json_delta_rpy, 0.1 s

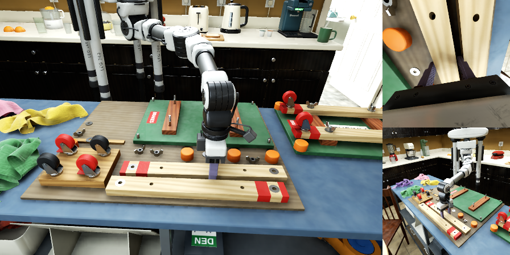R 934 -87 825, 0 0 -100, 82 -57 0, 52. Base. Camera 1288 -400 1263, -70 47 -54, 55 83 2

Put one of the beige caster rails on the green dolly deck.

{"arm": {"grip": 0.11}}
